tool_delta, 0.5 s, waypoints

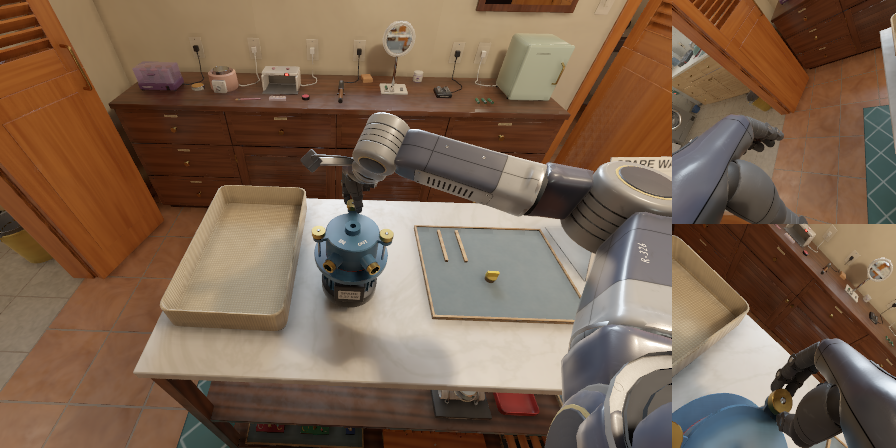R 40 436 505, 0 100 0, -11 0 99, 14, tips 4 32 123, 25 60 125, 6 63 125, -10 43 56, -22 42 51. L -491 331 181, 0 100 0, 53 0 -85, 96, tips 15 12 123, 21 -106 124, 4 -106 125, -13 -107 122, -28 -104 102. Base. Head -12 45. Camera 638, 1 70 71, 100 -1 0

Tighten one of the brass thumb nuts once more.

R499500499500500502486t525533485i496485494m500484492r500500500l501500500 L501501500500500500500 B500500500
